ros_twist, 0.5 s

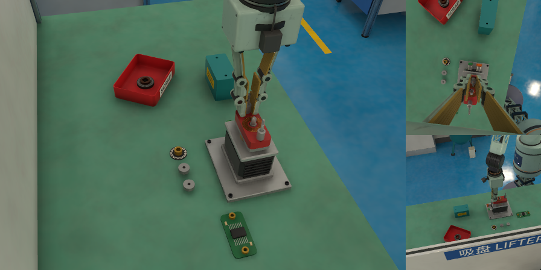R 593 402 160, 0 0 -100, -25 -97 0, 15. Base. Camera 102 818 732, 58 -36 -73, -50 -87 3

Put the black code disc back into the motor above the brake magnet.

twist: {linear: {x: 0.000, y: 0.000, z: 0.010}, angular: {x: 0.00, y: 0.00, z: 0.00}}
gripper: {position: 0.029}
cmd_vel: {linear: {x: 0.000, y: 0.000}, angular: {z: 0.000}}
